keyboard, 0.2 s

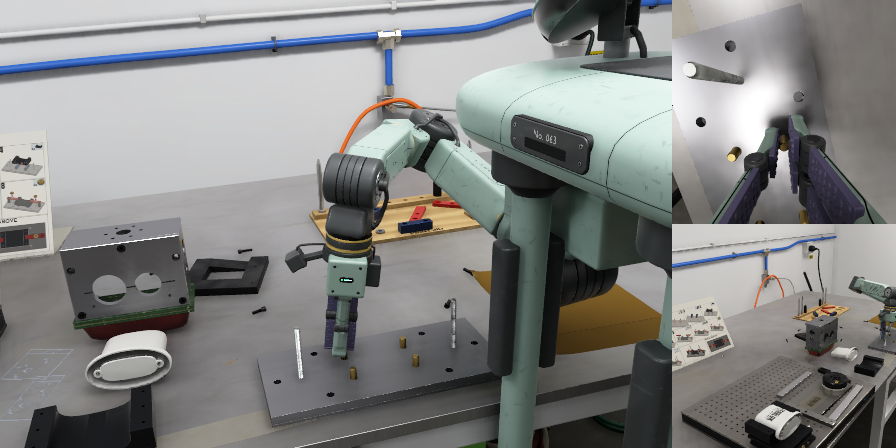R -24 470 770, -14 99 0, 1 0 100, 9. Base. Camera 516, -2 35 94, 100 6 0

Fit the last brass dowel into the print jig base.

> f2 x9
